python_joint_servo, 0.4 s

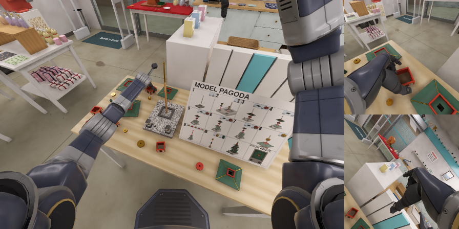R joints 19 107 -43 71 40 -95 25, 626 -138 513, 42 -15 -89, 91 11 41, 72, tips 15 -12 123, 16 105 124, 6 44 75, -10 40 66, -22 39 60. L joints 9 62 -51 38 12 -53 91, 778 161 42, 38 -33 -87, -65 -76 0, 54, tips 15 0 124, 15 -94 126, 6 -43 74, -10 -40 66, -21 -39 59. Torso joints 480. Base. Camera 110 1 594, 61 1 -79, 1 -100 0
right.servo_j([0.328, 1.859, -0.757, 1.235, 0.702, -1.666, 0.432])
right.gripper.move(0.072)
right.move_thumb(0.015, -0.012, 0.123)
right.move_index(0.016, 0.105, 0.124)
right.move_middle(0.006, 0.044, 0.075)
right.move_ring(-0.010, 0.040, 0.066)
right.move_little(-0.022, 0.039, 0.060)
left.servo_j([0.151, 1.091, -0.893, 0.655, 0.208, -0.918, 1.582])
left.gripper.move(0.054)
left.move_thumb(0.015, 0.000, 0.124)
left.move_index(0.015, -0.094, 0.126)
left.move_middle(0.006, -0.043, 0.074)
left.move_ring(-0.010, -0.040, 0.066)
left.move_little(-0.021, -0.039, 0.059)
torso.move(0.480)
base.move(0.000, 0.000, 0.000)

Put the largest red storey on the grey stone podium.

right.move_index(0.016, 0.106, 0.124)
left.servo_j([0.138, 1.073, -0.893, 0.616, 0.189, -0.874, 1.599])
left.gripper.move(0.049)
left.move_thumb(0.015, -0.003, 0.124)
left.move_index(0.015, -0.090, 0.126)
left.move_middle(0.006, -0.044, 0.074)
